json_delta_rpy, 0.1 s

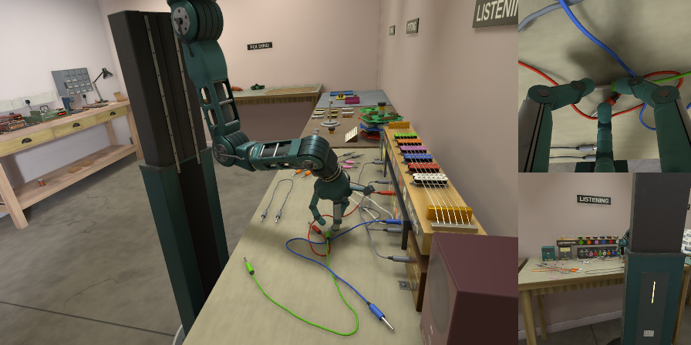R 413 63 38, -6 3 -100, -36 -93 0, 28, tips 0 -22 153, 20 11 152, -19 11 152. Base. Camera 705 -618 505, -57 73 -38, 81 58 -10

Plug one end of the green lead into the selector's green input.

{"arm": {"position": {"x": -0.4, "y": 0.3, "z": -6.4}}}
